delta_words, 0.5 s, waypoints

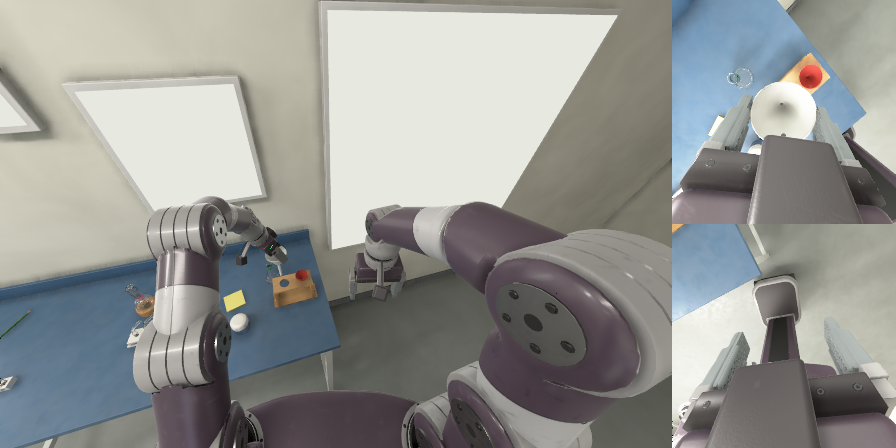R 93 494 310, 0 100 0, 100 0 4, 94. L -216 611 536, 20 94 27, 80 0 -60, 75. Base. Camera 1733, 0 66 75, 100 0 0

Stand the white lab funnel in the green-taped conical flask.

R left 1 away 1 tipaway 0 L left 66 up 2 away 75 ccw 19 close 3 B500500500
